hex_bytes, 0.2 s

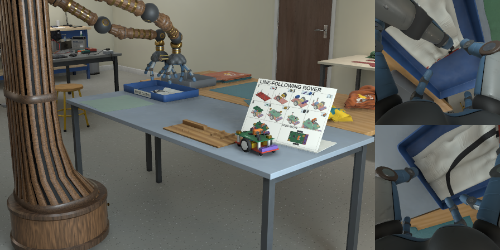R -77 564 3133, -1 100 0, 56 1 83, 99, tips 0 -74 179, 149 0 155, 0 44 179, -140 0 160. L -192 565 3287, 0 100 0, -62 0 -78, 96, tips 0 84 179, 139 0 161, 0 -32 179, -139 0 161. Base. Camera 1467, 0 27 96, 100 1 0

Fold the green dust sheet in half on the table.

80D7A17F87F57EC7C889A8008568007D98008288077B27FE7AE8007DE7A18567EB7FC7FD7D68F980077C80084A8007DB80082E8027AE8007E1800800800
